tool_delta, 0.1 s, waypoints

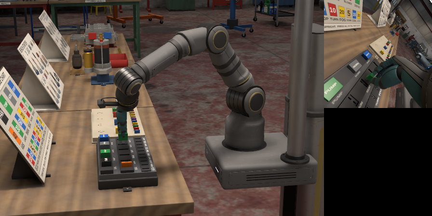R -127 543 1562, 0 100 1, -13 -1 99, 4, tips 13 30 104, 20 47 105, 5 47 105. Base. Camera 628, 0 29 96, 100 1 0

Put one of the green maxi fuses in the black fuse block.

R500406509501499501496t502515495i498493497m500494497 B500501499
